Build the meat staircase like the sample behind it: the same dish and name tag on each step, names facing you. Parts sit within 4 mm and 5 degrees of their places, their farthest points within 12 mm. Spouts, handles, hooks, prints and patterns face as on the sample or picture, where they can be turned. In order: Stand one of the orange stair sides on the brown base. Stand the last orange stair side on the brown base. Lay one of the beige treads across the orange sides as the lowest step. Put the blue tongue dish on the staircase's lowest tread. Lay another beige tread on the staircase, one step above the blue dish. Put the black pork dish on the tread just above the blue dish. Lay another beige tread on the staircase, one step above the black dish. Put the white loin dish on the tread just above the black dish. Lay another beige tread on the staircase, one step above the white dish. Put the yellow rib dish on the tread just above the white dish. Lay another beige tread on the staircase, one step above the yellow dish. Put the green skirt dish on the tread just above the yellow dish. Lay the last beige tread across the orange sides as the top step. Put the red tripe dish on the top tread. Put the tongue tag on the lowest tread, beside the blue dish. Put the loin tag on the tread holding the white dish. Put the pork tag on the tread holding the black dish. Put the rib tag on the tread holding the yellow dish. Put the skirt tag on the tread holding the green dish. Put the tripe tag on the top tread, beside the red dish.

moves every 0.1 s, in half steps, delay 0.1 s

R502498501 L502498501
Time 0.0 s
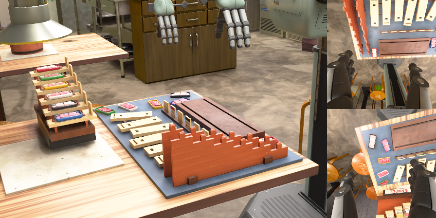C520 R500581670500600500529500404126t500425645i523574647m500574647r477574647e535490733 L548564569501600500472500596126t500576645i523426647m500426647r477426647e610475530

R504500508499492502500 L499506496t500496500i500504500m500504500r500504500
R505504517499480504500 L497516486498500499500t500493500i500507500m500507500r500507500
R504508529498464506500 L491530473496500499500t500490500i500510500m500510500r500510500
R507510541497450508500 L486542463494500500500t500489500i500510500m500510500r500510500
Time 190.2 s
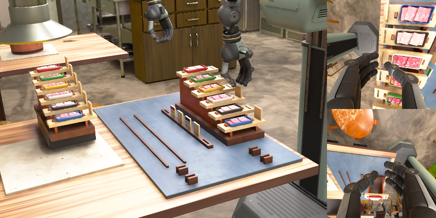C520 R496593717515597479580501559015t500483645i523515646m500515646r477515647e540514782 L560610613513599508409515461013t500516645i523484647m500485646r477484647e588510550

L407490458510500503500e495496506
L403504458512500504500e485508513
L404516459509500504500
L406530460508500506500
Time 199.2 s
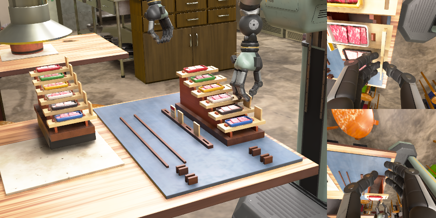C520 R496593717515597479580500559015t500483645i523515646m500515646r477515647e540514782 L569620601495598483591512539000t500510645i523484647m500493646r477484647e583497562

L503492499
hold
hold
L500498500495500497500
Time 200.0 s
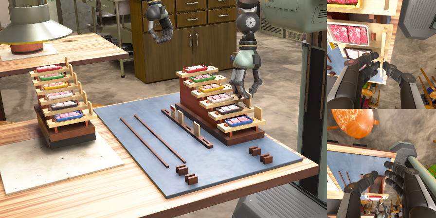C520 R496593717515597479580500559015t500483645i523515646m500515646r477515647e540514782 L569619601498597477592511538000t500510645i523484647m500493646r477484647e580496568

L504498502487500494500
L502498501487500494500
L502500501489500495500
L502500501493500496500
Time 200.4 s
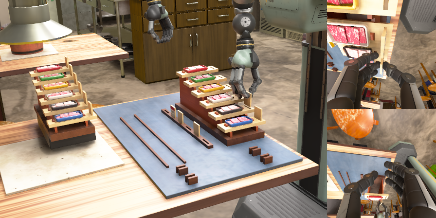C520 R496593717515597479580500559015t500483645i523515646m500515646r477515647e540514782 L569619601502594467592511537000t500510645i523484647m500493646r477484647e574496577

hold
hold
hold
hold
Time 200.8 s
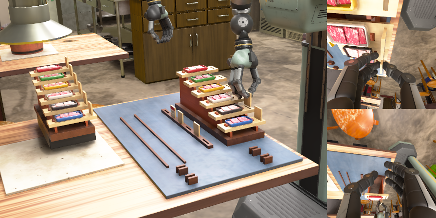C520 R496593717515597479580500559015t500483645i523515646m500515646r477515647e540514782 L569619601504593464592510537000t500510645i523484647m500493646r477484647e573496579

hold
L503500499
hold
L504500497
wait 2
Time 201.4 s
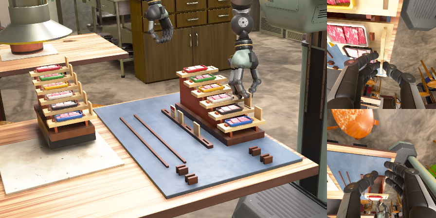C520 R496593717515597479580500559015t500483645i523515646m500515646r477515647e540514782 L569619601504593464592510537000t500510645i523484647m500493646r477484647e573496579

hold
L503500499
L501504498502500501500
L501506498
L503508499
L503510499
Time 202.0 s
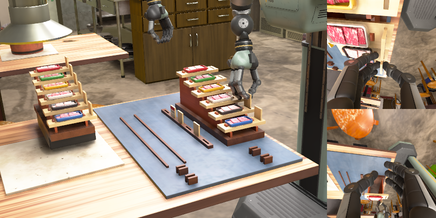C520 R496593717515597479580500559015t500483645i523515646m500515646r477515647e540514782 L569620601503594465592510537000t500510645i523484647m500493646r477484647e573497579

L503512499
L503508499
hold
hold
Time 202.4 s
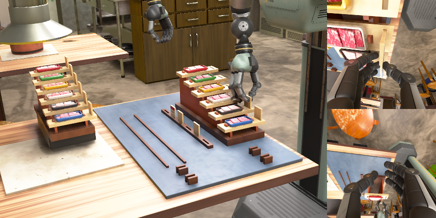C520 R496593717515597479580500559015t500483645i523515646m500515646r477515647e540514782 L569622601504594465592510537000t500510645i523484647m500493646r477484647e572499579

Lt500502500m500498500
Lt500506501m500494500
Lt500508501m500493499
Lt500507501m500493499
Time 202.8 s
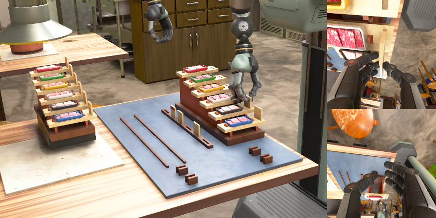C520 R496593717515597479580500559015t500483645i523515646m500515646r477515647e540514782 L569622601503594465592510537004t500512645i523484647m500490646r477484647e572499579

Lt500501500m500499500
Lt500497499m500502501
hold
hold
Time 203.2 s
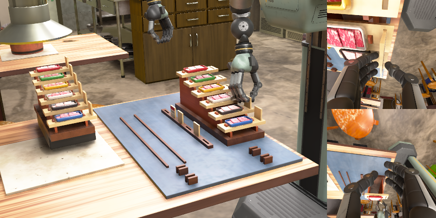C520 R496593717515597479580500559015t500483645i523515646m500515646r477515647e540514782 L569622601503594465592510537012t500516645i523484647m500486646r477484647e572499579

Lt500498500
Lm500501501
hold
hold
